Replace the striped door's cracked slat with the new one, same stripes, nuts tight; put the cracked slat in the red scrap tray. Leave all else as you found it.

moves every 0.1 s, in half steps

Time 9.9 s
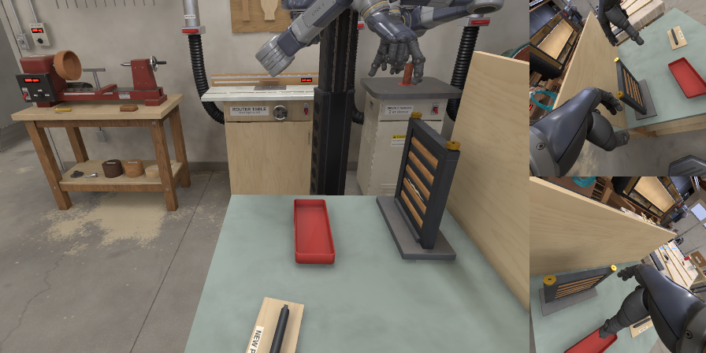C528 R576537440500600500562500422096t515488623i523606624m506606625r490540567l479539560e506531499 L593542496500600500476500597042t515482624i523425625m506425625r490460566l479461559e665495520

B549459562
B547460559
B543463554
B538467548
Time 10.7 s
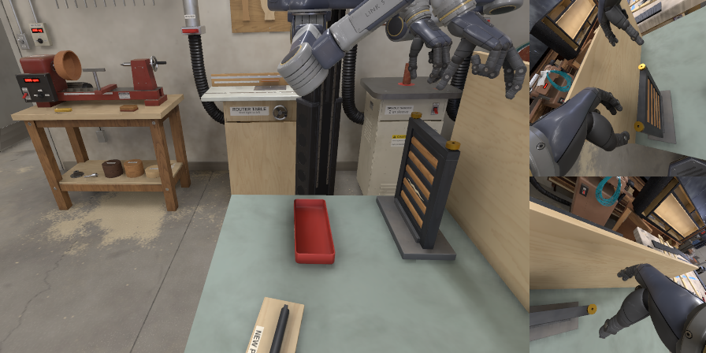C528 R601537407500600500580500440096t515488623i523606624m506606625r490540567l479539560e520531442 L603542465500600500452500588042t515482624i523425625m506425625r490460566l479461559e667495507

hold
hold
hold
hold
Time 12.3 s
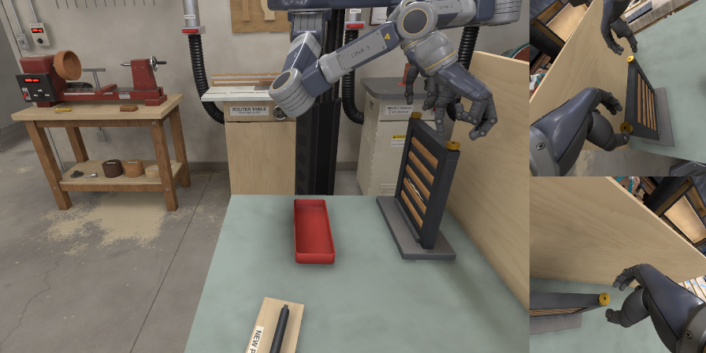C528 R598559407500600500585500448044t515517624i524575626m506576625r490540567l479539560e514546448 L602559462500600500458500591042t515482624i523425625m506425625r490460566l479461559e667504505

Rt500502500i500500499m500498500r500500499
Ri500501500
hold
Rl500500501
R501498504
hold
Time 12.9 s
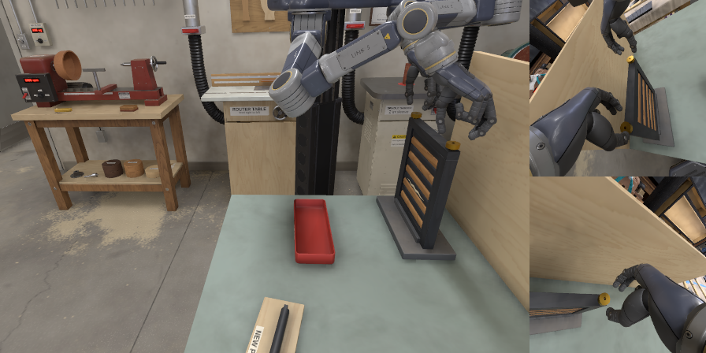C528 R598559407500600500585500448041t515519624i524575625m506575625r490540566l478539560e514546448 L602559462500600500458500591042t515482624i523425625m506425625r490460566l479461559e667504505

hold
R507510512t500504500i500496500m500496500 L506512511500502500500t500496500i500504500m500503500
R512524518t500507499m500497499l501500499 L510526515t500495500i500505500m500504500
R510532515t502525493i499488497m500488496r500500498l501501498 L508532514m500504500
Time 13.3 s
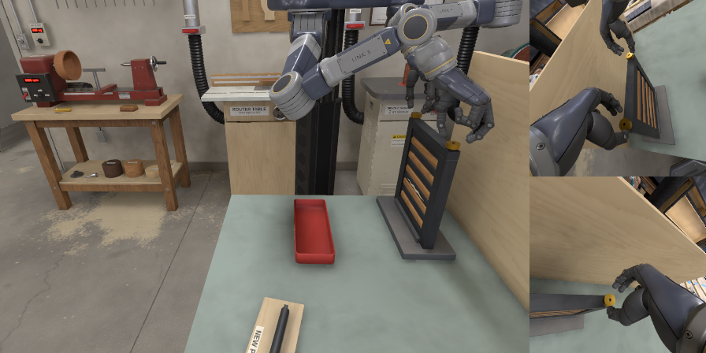C528 R600562409500600500585500448033t515524624i524571625m506572625r490540566l479539559e515548448 L603562464500600500459500591034t515478624i523429625m506428625r490460566l479461559e669505505

R503532507t500505499i500497499m500497499r500500501l501500500 L503532507t501488498i500506499m500505499r500500499
R501520504t501517495i499490498m500490498r500500499l500500499 L500520503t500499500i501500500m500501500r499500500
Rt499488504i501504502m500504503r500500501l500500501 L498506501500500497500t500491498i500505499m500504499r500500499
Rt499485504m500504502 L502500499t499505501i500498500m500499501r500500501
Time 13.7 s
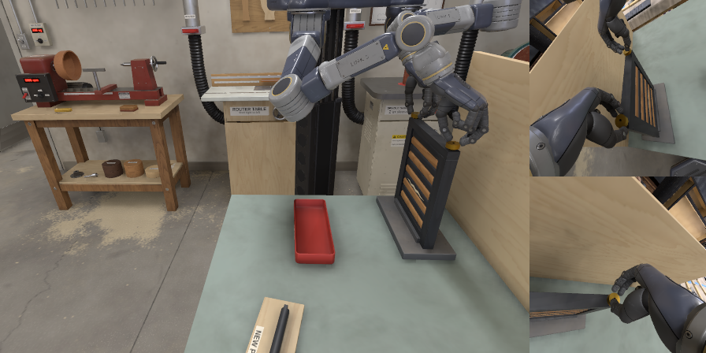C528 R600564410500600500585500448016t515535621i523566625m506566624r490540565l479539559e515550449 L603566465501600500459500591024t515472623i524433625m506432624r490460566l479461559e669508505

Rt500481505 L502500499500500500500t500504501
Rt499491504i500496500m500496500 Li500502501m500502501
R496520501t500497503m500495500 L500500500m500504500
R493524501t500500502i500494500m500495500e491508505 L500500500m500505500
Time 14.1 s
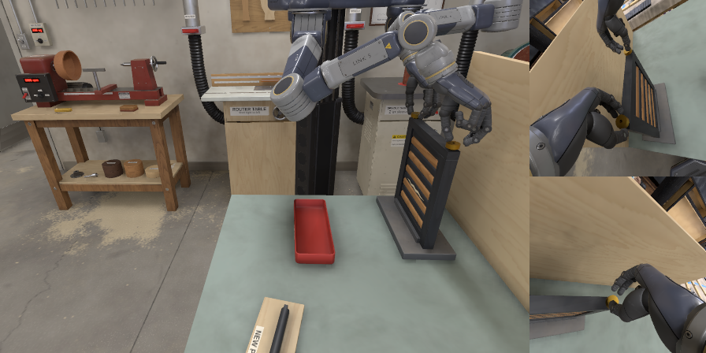C528 R600564409500600500585500448017t515533623i524565625m506565625r490540566l479539560e515550449 L604566464500600500459500591027t515477624i524434626m506434625r490460567l479461559e669508505

R493526501t500501501i500495500m500495500 Li500506500m500505500e501498502
Rt499500501i500495500m500495500 Li500506500m500505500
R500526497500498500500t499500501i500494500m500495500 Li500501499m500505500
Ri500495500m500499500 L502502499501500502500i500500499m500505500
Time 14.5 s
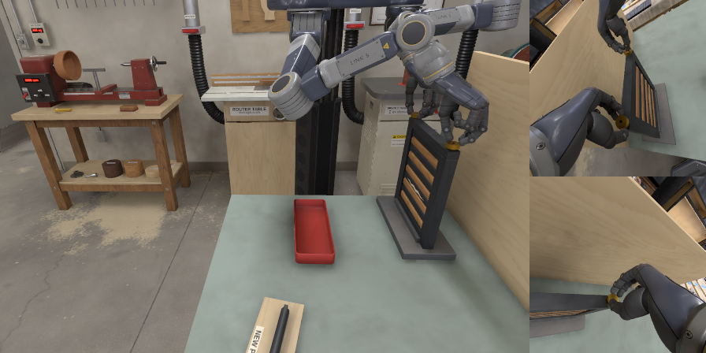C528 R600564410501600500586499449009t516535624i524558626m506561626r490540566l479539560e514549449 L604566464500600500458500591024t515477624i524436626m506439626r490460567l479461559e669507505

Rt499501501i500494500 L500500500t500499500i500502499m500501500
R499526498501498502500t499502501i500494500 L500500500500498500500t500491498i499508499m500503498r500500498
R499526498501486502500t499503501i500494500m500501500 L500500500500484500500t501482496i498512497m500507496r500500497l500499498
R499528498500468500500t499503500 L500500500500468500500t502478494i498514496m500510495r500500497l501500497
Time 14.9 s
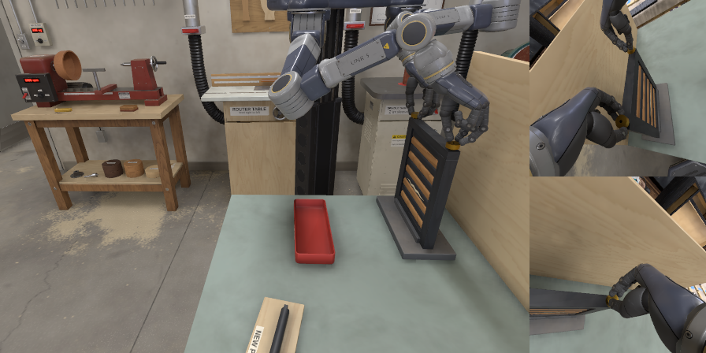C528 R600564410500600500588500452005t517537624i524553626m506561626r490540566l479539560e514548449 L604566464500600500454500589019t515473624i524438626m506440625r490460565l479461559e668508504

R499528498498448501500t498505500 L500500500500450500500r500500497l501500497e452484472
R500528497498434501500t498505500 L500500500500434500500t503479493i498515495m499511495r500500497l501499498e438454471
R500528497500428500500 L502500499500426500500r500500497l500500498e431442476
R499528498500426500500t497502499i499496498m500496499 L502500499500426500500t504480493r500500497l500500498e431444481
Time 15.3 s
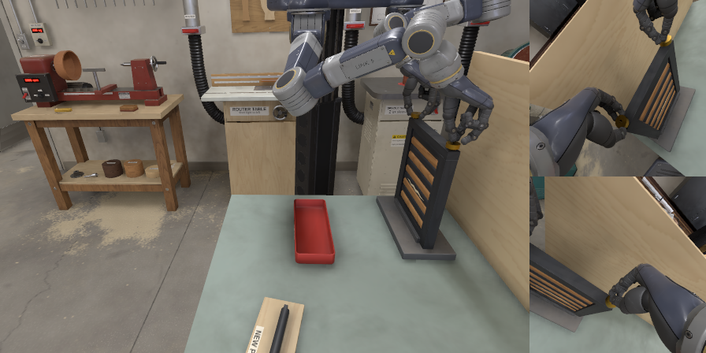C528 R600564410500600500600500502000t518545624i525554627m506562626r490540566l479539560e517546447 L604566464500600500415500553017t513472624i525439626m506441625r490460561l479461555e656501499

R499526498498424501500t498509496i497491496m500491497r500500498l500500498 L502500499502426499500t505479494r500500497l500500498e436450487
R500526500498424501500t500515492i496486494m500488495r500500497 L502500499500426500500e443466490
R498524501501424502500t500516492i495483493l501500497 L502498499500426500500t507478493m500509496r500499497l500499498e450478492
R497524503500428503500i495483494r500500497 L502500499500428500500e457482494
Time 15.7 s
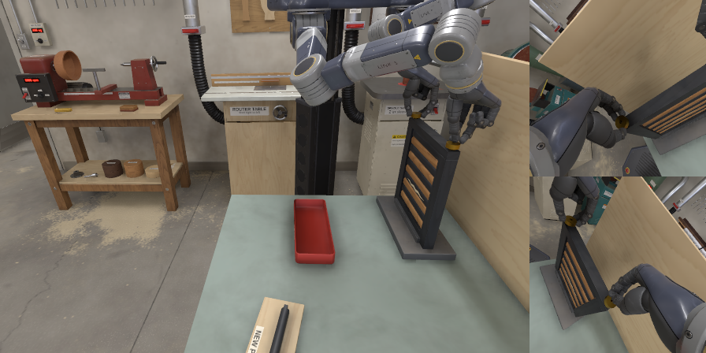C528 R600564410501600500583499555000t517548621i526551626m507556624r490540563l479539557e527538442 L604566465500600500400500501017t513473624i525440625m506441624r490459558l479460552e643493496

R496522501498440501500r500500497l501501497 L502500499500442500500e468484498
R496522501498456501500t501514494 L502498499500458500500i497512496r499499499l500499499
R496522498501476502500r500500497l500500498 L503500497500478500500
R496522498l500500498 L503500497
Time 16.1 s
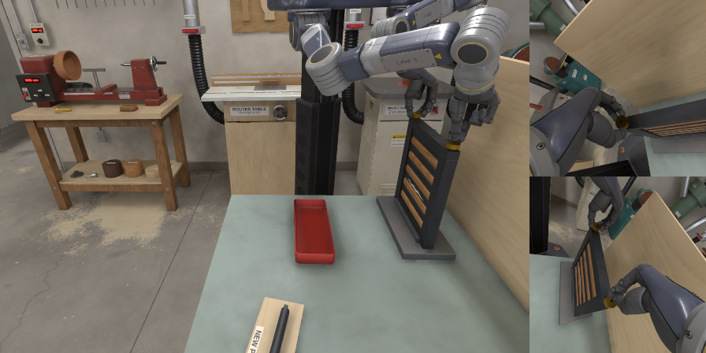C528 R600564410501600501566499576000t517548621i526550626m507556624r490540560l479540554e536532441 L604566465500600500403500475017t514473624i525439626m506441625r490459556l478459551e638491495

Rr500501497l500500498 Lt507478493i497513495r500498499
Rl500501498
Rt501513494i494488495
R496514498t500504498i496496498m499499498r500500501l500500501
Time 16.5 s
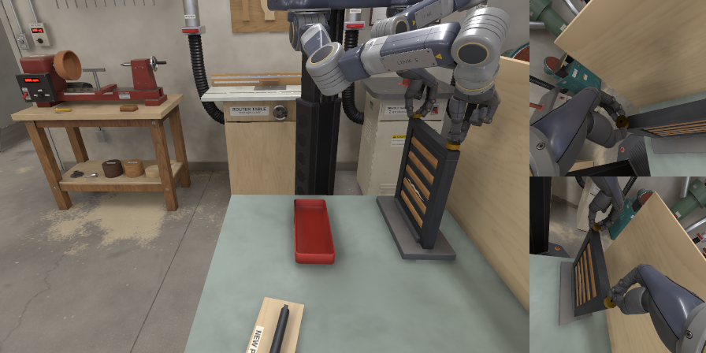C528 R600564410501600500565499576000t517548621i526550626m506556624r490541557l478541552e536532441 L604566465500600500403500475018t514473624i525439626m506441625r490457556l478459551e638491495

R496506498498502501500t499485502i499510501m500511501l501499504
R497496497498508501500t499472503i499523500m500518501r500500505l501498505
R499488496500520500500t500472503i499524499m500518502r500499505l500499506
R500488497500548500500t500477502i499521499
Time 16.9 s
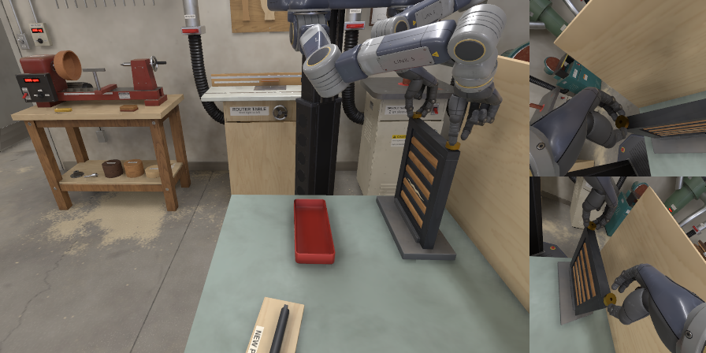C528 R600563409500600500574500567035t515523624i524572625m506574625r490540563l479539558e534532441 L604566465500600501403500475018t514473624i524439626m506441625r490457556l478459551e638491495

R498492501498574501500t500490500i499508499r500500502l500500502 Lt507477493i497514495m499508497
R497498503499586498500t500498500i500501500r500500502e427546518
R500498503499588498500
R501498504500588500500r500500502 L503500497
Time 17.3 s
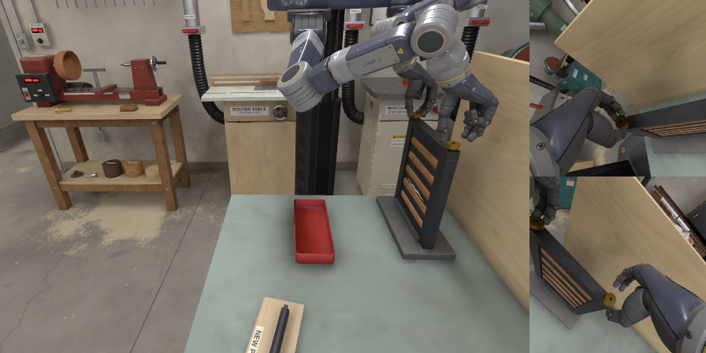C528 R599562409499600499600501510043t515518624i524576625m506576625r490540565l479539559e520542445 L603566465500600500403500475017t514473624i524439626m505441625r490457556l478459551e638491495

R503498503502586499500
R503500503502586499500
R503500503500582500500e483508508
R503498503500552500500
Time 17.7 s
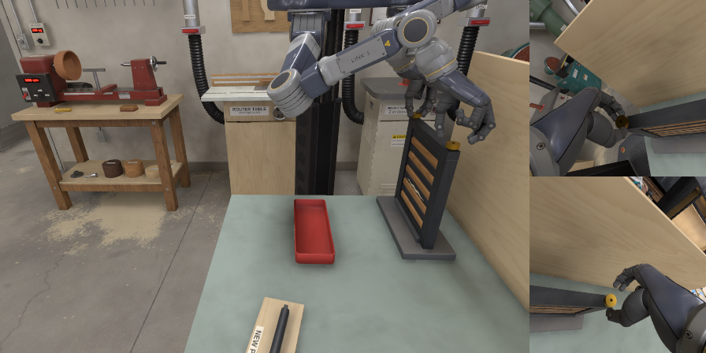C528 R600562409500600500590500456042t515518625i524575625m506576625r490540566l479539559e514546448 L603566465500600500403500475017t514473624i524439626m505441625r490457556l478459551e638491495

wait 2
R501500502500500500500
hold
R500500503t500504500i500496500m500496500
R498504504t500506499i500498500m500497499 Lt508478493
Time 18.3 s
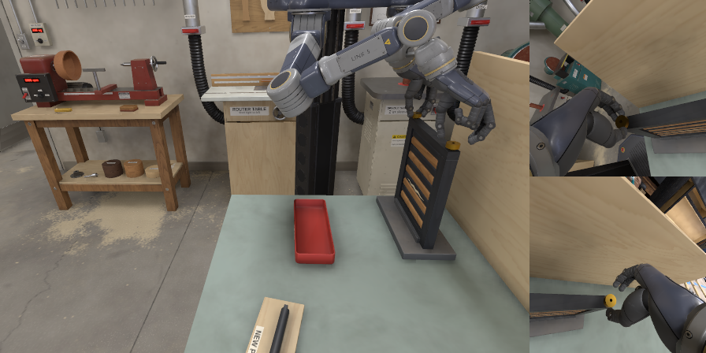C528 R600562409500600500586500448042t515518625i524575625m506576625r490540566l479539559e513546448 L604566465500600500403500475017t514473624i524439626m505441625r490457556l478459551e638491495

R498508504t500503500i500498500m500497500
R500512503t500506499i500497500m500497499
R501514502t501513497i499493499m500493498r500500498l500501498
R501514502t500499500i500499500m501500500r499500500l500500501
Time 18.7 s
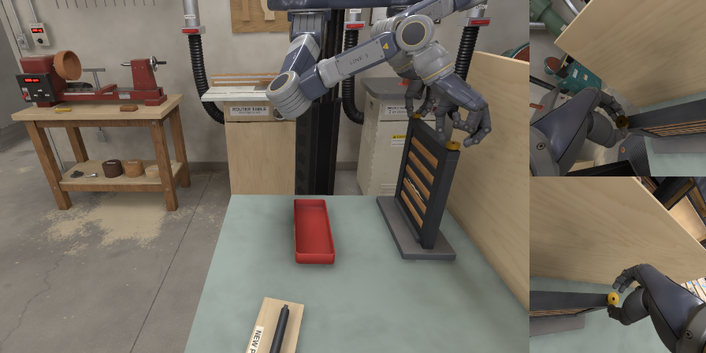C528 R599565409500600500586500448028t515527623i524570625m506570624r490540565l479539559e513548449 L604566465500600500403500475018t515473624i524439626m505441625r490457556l478459551e638491495

R501510502r500500501l500500501
R501508502t499491502
Rt500496501m500501501
Rt500499500i500501500
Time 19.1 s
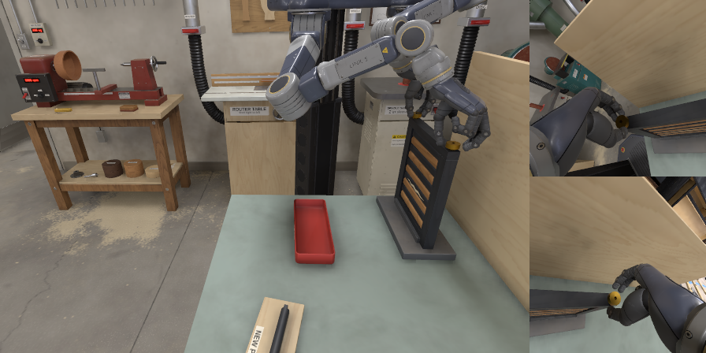C528 R599566409500600500586500448035t515521624i524571625m507572626r490540566l478539560e513549449 L604566465500600500403500475018t515473624i524439626m505441625r490457556l478459551e638491495

hold
Rt500506500i500497500m500496500
Rt500505500i500496500m500494500
R503498503t500505500i500496500m500494500
Rt500504500i500496500m500494500
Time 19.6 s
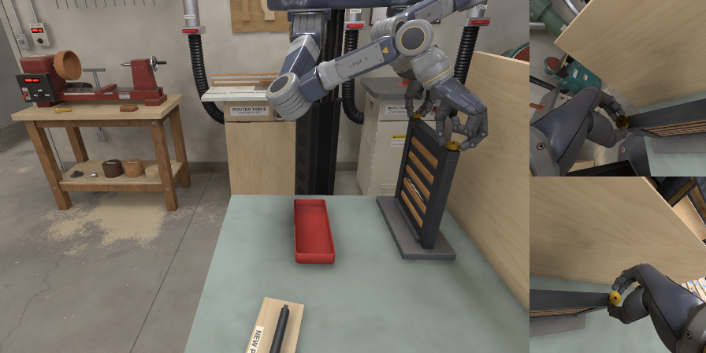C528 R599566409500600500586500448025t515526624i524568625m507566626r490540566l478539560e513549449 L603566465500600500403500475018t515473624i524439626m505441625r490457556l478459551e638491495

R501498502t500499500i500496500m500494500
Rt500499500i500496500m500497500
Ri500496500m500500499
Ri500496500
R500498503500498500500t500502500i499500500m500497499
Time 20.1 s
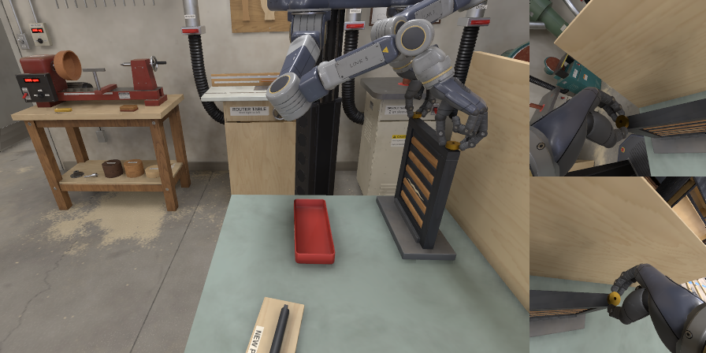C528 R599566409500600500586500448024t515525625i524563626m507564625r490540566l478539560e513549449 L604566465500600500403500475018t515473624i524439626m505441625r490457556l478459551e638491495

R500498503499486498500t501511498i499497499m499493498r500501498l501500499 Lt506477493i497516494m501507497
R500500503500468500500t502518495i499493497m499490496r500500497l501500497
R501500504500448500500t502520494i499490497m499489496
R501500504500434500500t501519494m500489496r500500497l501500497
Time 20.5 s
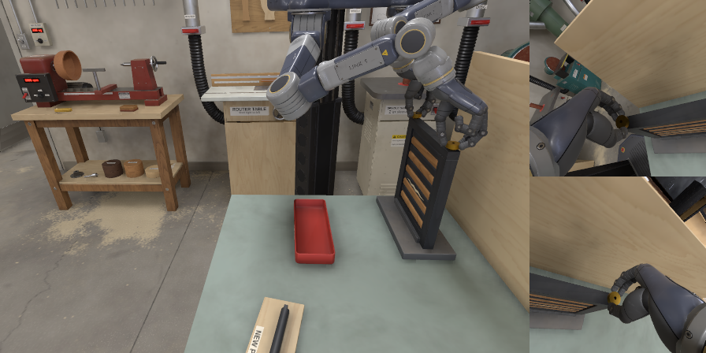C528 R599566409500600500595500469019t516528624i524563625m506562625r491540564l479539557e513548449 L604566465500600500403500475018t515473624i524439626m507441625r490457556l478459551e638491495

R501498504500428500500t500519494i498490497m500488496r500500497l501500497e522476482
R501498504500426500500
R501500504500426500500t500521493i498489497m500487495r500500497l500500498
R501500504500426500500l500500498
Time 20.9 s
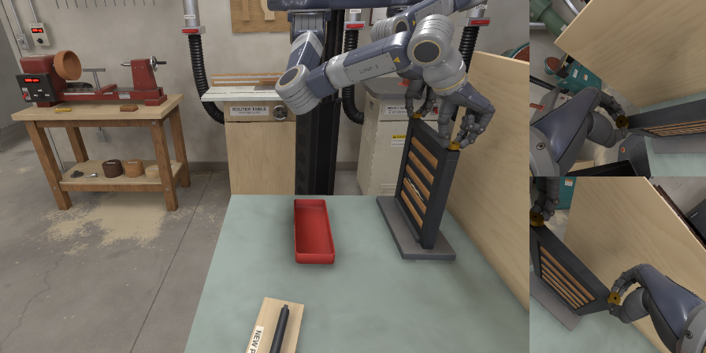C528 R599566409500600500597500523019t516528624i523562625m506562626r491540561l479539555e520543445 L604566465500600501403500475018t515473624i524439626m507441625r490457556l478459551e638491495

R501500504500426500500r499500497l500500498
R501500504498428501500t501522493i499491497r499501498l500501498
R501500504498442501500
R501500504500458500500e542466492
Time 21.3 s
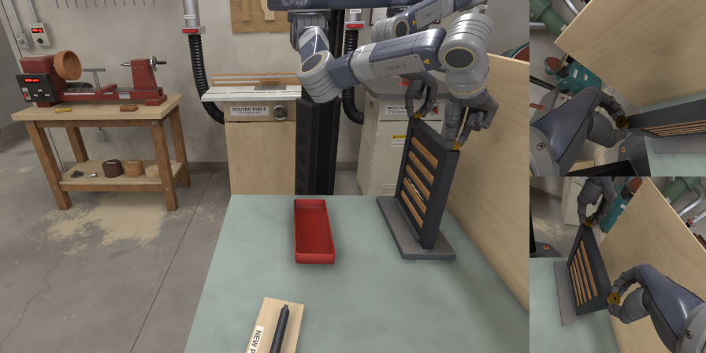C528 R599566410500600501573499568019t515527624i524561625m506561626r490540558l479540552e532535441 L604566465500600501403500475018t515473624i524439626m507441625r490457556l478459551e638491495

R501500504500476500500t501523492m499489495r500501499l500501499
hold
hold
R501500504498506501500t501518495i498494498m500492496r500501499 L503500497498506501500t505483495i498512496m499505498
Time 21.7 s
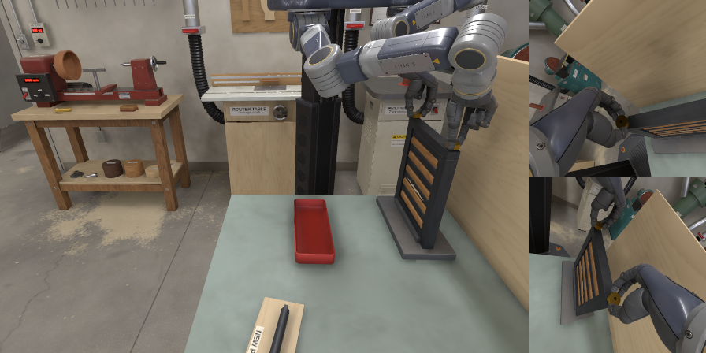C528 R599566410501600501565499576018t515527624i524561625m505561625r490541557l478541551e535532441 L604566465500600501403500475018t515473624i524439626m507441625r490457556l478459551e638491495

R500500503498514501500t500506499i499498499m500497499r500501500 L503500497498512501500t502494499i499504499m500502499
R500500503500526500500t500499500i500501500m500501500r500500501 L503500497498526501500t500501500i500499500m500499500
R501500502500540500500t501498500i501502500m500502500r500499501 L503500497498540501500t500502500i500498500m501498500
R500500500498562501500t501497500i500503500m500503500 L502500496498562501500t500503500i500497500m500497500e518478513
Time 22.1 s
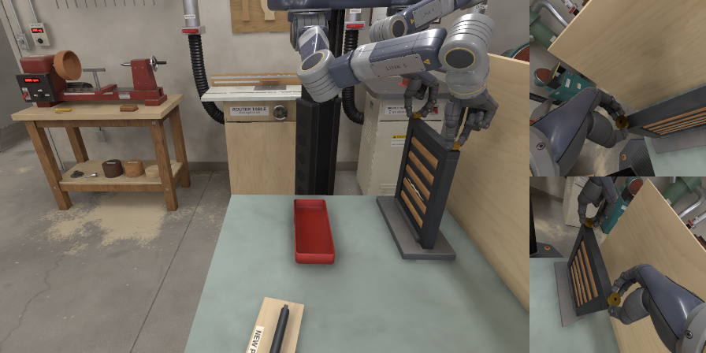C528 R599566410500600501578499562023t514525624i524562625m506563626r490541557l478541551e530536442 L604566465500600500400500492022t515475624i524437626m506439625r490457556l478459551e640490496

R500500500498578501500t501497500i500504500m500504500 L502500499500580500500t500504500i500496500m500496500e533484515
R500498503499584498500t501496500i500507500m500507500r500500503l500499504 L501500502499586498500t500505500i500493500m500490500r500502504l500500503e549496517
R501498504499586498500t500499500r500500504l500499503 L500500503500586500500t500503500l500501503
R503498503500586500500t500501500m501504500r500499503l500499506e455524521 L501498504500586500500t500499500i500497499m500495500r500502507l501502506e570512523
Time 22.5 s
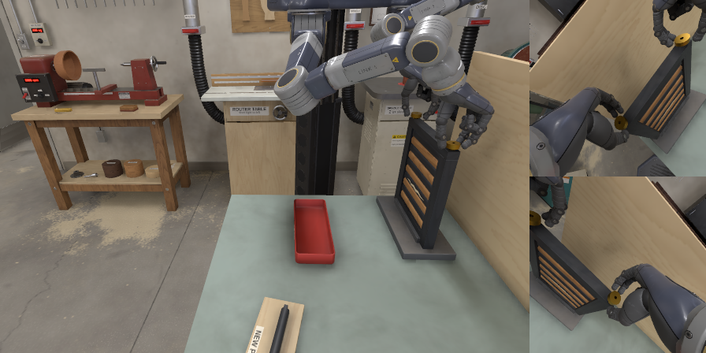C528 R599566409500600500599500514031t515522624i524568625m506568625r490541559l478540553e517545447 L604566464500600500410500544032t515479624i524431626m506432626r490458558l478459553e649487500

R503496503502586499500i499501500r500500502 L503498503498584501500t500497500r500500504e584534525
R501498502502586499500r500500502l501499504 L501500502498584501500r500500504l500500503
R501500502500586500500r500500502 L501500502500586500500r500500502l500500502
R500498503500586500500r500500502 L500500503500586500500r500500502l500500502
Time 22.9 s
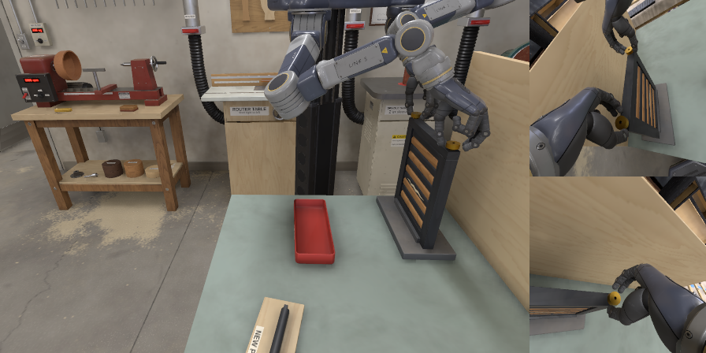C528 R599566409500600500583500444032t515523624i523570625m507571626r490540563l479539559e512548449 L604566464500600500463500593033t515477624i524430625m506429626r490459564l478460558e666491508

R500498503500586500500r500500502l500500501 L500500503498584501500e572508560
R501498502500586500500r500500502 L501500504500584500500r500501501
R501498502500586500500r500500502e552486481 L501498504501584502500r500501501e556514557
R500498503500580500500 L500500503501578502500
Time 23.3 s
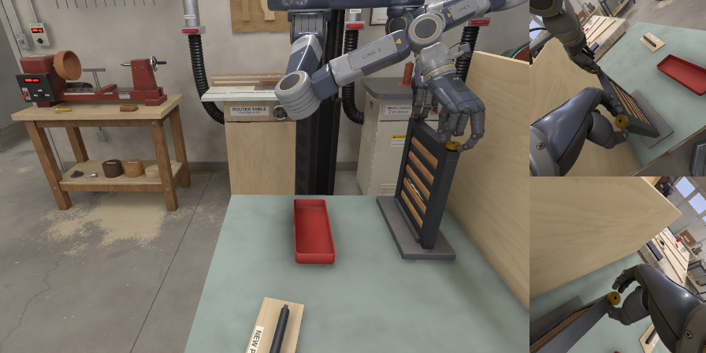C528 R599566409500600500533500406032t515523624i523570625m507571626r490540565l479539560e519547447 L603566464501600501526499597032t515477624i524430625m506429626r490460566l478461559e680494520

R500498503500572500500 L500498500498572501500
R498500501500564500500 L498498501498564501500
R498500501501552502500 L498498501498552501500e519538511
R500500503501534502500 L498500501500536500500
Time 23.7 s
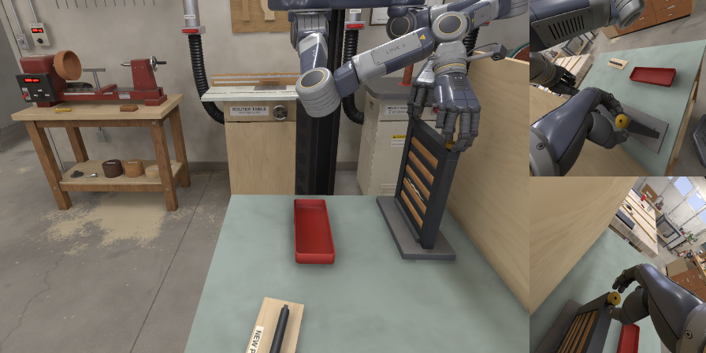C528 R599566409500600500485500401032t515523624i523570625m507571626r490540566l479539560e531545445 L603566464500600500567500574032t515477624i524430625m506429626r490460566l478461559e686500525

R500498503500516500500 L500500503500516500500
L500500503500504500500
hold
hold
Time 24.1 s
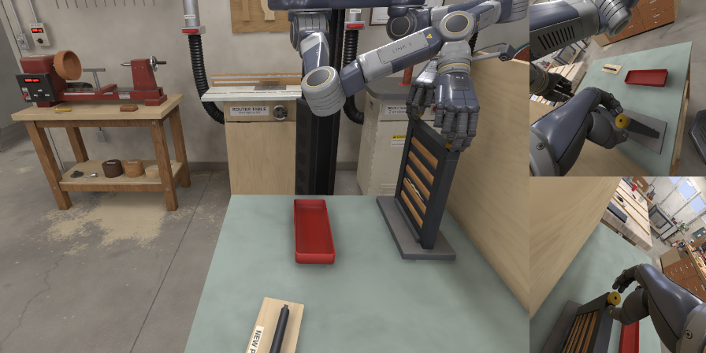C528 R599566409500600500478500402032t515523624i523570625m507571626r490540566l479539560e533545445 L603566464500600500573500569032t515477624i524430625m506429626r490460566l478461559e686503525

hold
hold
R498500501
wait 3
Rt500505500i500496500m500494500 L497498503t500495500i500504500m500506500
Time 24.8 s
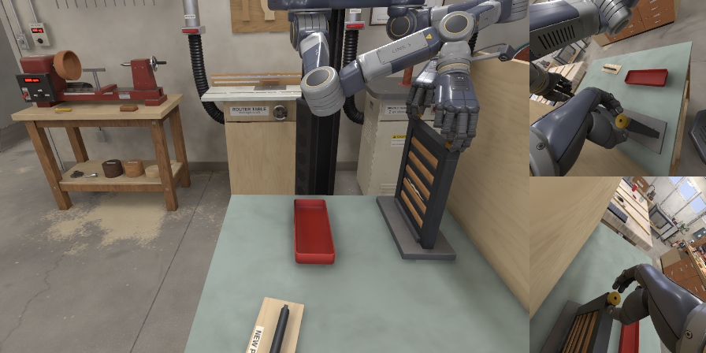C528 R599566409500600500479500402032t515523624i523570625m507571626r490540566l479539560e533545445 L603566464500600500572500569032t515477624i524430625m506429626r490460566l478461559e686503525

L495498504
Rt500505500i500496500m500494500 Lt500495500i500504500m500506500
R498498501t500499500i500496501m500494500 Lt500501500i500504500m500506500
Rt500499500m500494500 Lt500501500i500504500m500506500
